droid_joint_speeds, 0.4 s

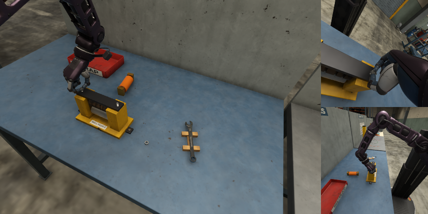R joints -5 118 -71 92 1 61 20, 159 -486 123, 0 0 -100, 15 99 0, 2, tips 14 28 90, 15 49 91, 6 37 55, -8 34 50, -18 33 45. Torso joints 741. Base. Camera -326 -208 573, 34 -60 -72, -84 -54 5

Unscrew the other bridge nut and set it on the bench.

[-0.40, 0.05, 0.76, 0.20, -1.32, 0.15, -0.53, 1.00, 0.001, 0.001, -0.003, 0.000, 0.000, 0.000, 0.000, 0.003, -0.001, -0.001, 0.002, -0.005, -0.001, 0.002, -0.005, 0.000, 0.000, 0.000, 0.000]
